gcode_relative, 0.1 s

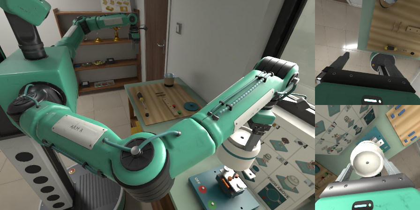R 669 -495 291, -1 1 -100, -50 -86 0, 93. L 553 458 313, 0 0 -100, 0 -100 0, 110. Base. Camera 275 -729 647, 30 76 -57, 94 -35 3

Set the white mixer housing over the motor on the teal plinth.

T1 G91 G1 X-0.2 Y-11.2 Z-8.7 A0.0 B0.0 C0.0 S86.5
